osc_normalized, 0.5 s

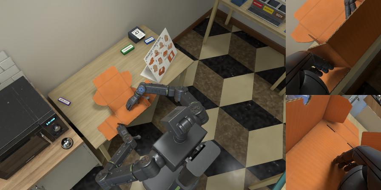R 541 -93 793, 1 2 -100, 10 99 2, 81, tips 13 -7 103, 18 89 104, 3 89 105, -11 90 102, -24 88 86. L 438 107 797, 28 -7 -96, -92 25 -29, 81, tips 13 10 103, 17 -86 105, 3 -89 105, -11 -90 102, -24 -87 86. Base. Camera -106 399 2437, 36 -33 -87, -70 -71 -2

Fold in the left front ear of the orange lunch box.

[0.000, 0.000, 0.000, 0.000, 0.000, 0.000, -1.00, 0.002, 0.001, 0.004, 0.000, 0.000, 0.000, 0.000, 0.000, 0.000, 0.000, 0.000, 0.000, 0.000, 0.000, 0.000, -0.033, -0.274, 0.008, 0.131, 0.240, -0.632, -1.00, 0.000, 0.000, 0.000, 0.000, -0.012, -0.004, 0.000, 0.000, 0.000, 0.000, 0.000, 0.000, 0.000, 0.000, 0.000, 0.000, 0.000, 0.000]
